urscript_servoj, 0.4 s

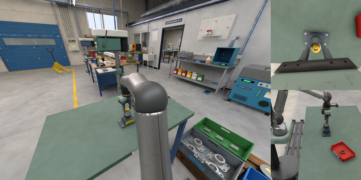R joints 18 17 3 92 -1 71 156, 520 -137 128, 0 0 -100, 15 -99 0, 44. Torso joints 407. Camera 11 102 569, 76 -46 -45, -52 -85 0
servoj([0.3188, 0.2925, 0.0506, 1.6046, -0.0135, 1.2434, 2.7269])
rq_move(153)
set_torso([0.407])

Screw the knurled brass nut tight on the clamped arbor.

servoj([0.3170, 0.2882, 0.0482, 1.5909, -0.0129, 1.2612, 2.7337])
rq_move(138)
